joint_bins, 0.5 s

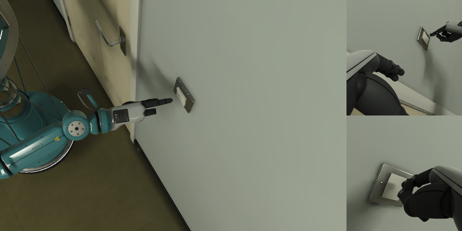R joints 63 34 -64 86 12 -22 77, 662 -87 1216, 54 54 -64, 75 4 66, 0, tips 33 78 95, 29 106 124, 5 41 64. L joints 137 26 -90 102 98 -92 76, 404 71 1440, 0 0 -100, -100 0 0, 96, tips 15 12 123, 21 -106 124, 4 -106 125. Torso joints 465. Camera 699 -457 2123, 3 37 -93, 97 23 12

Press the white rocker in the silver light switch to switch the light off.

134 119 125 115 131 130 126 0 128 128 128 128 128 128 128 128 128 128 128 128 128 128 128 128 255 128 128 128 128 128 128 128 128 128 128
